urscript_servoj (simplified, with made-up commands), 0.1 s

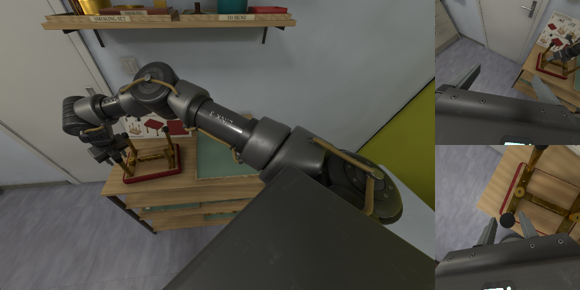R joints 101 -10 -120 55 -59 9 -29, 683 15 1000, 33 5 -94, 16 -99 1, 47. L joints 2 108 26 138 -55 -6 -47, 473 393 1266, 79 -17 -59, -27 -96 -9, 110. Torso joints 790. Base. Head -41 46. Camera 111 -52 1487, 52 -45 -72, -66 -76 0
right: servoj([1.7546, -0.1729, -2.0984, 0.9651, -1.0234, 0.1649, -0.4993])
right: rq_move(147)
left: servoj([0.0309, 1.8896, 0.4575, 2.4140, -0.9622, -0.1105, -0.8269])
left: rq_move(0)
set_torso([0.790])
set_base([0.000, 0.000, 0.0000])
set_head([-0.7146, 0.8039])

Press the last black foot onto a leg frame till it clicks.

right: servoj([1.7743, -0.1630, -2.0862, 0.9860, -1.0381, 0.1670, -0.4907])
right: rq_move(140)
left: servoj([0.0318, 1.8890, 0.4574, 2.4149, -0.9628, -0.1108, -0.8265])
set_base([0.000, 0.000, 0.0003])
set_head([-0.7135, 0.8038])
